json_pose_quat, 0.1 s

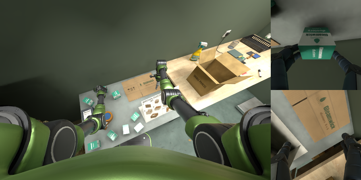R 667 -220 225, 21 0 -98, 98 0 21, 126, tips 0 -75 146, 12 74 147, -12 74 147. L 646 396 110, 58 5 -81, -7 100 1, 81, tips 0 51 146, 12 -48 147, -12 -45 147. Base. Head 0 60. Camera 103 1 1025, 50 0 -87, 0 -100 0
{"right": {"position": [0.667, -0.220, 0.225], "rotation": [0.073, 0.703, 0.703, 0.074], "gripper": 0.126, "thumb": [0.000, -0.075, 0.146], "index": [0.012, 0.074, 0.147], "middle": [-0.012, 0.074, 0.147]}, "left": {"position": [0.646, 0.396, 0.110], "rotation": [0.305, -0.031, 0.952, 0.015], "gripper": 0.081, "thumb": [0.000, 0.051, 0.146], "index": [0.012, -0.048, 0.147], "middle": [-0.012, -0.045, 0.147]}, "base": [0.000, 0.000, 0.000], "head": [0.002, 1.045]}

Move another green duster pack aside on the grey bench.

{"left": {"position": [0.644, 0.440, 0.136], "rotation": [0.224, -0.071, 0.967, 0.101], "gripper": 0.063, "thumb": [0.000, 0.042, 0.146], "index": [0.012, -0.040, 0.147], "middle": [-0.012, -0.040, 0.147]}}
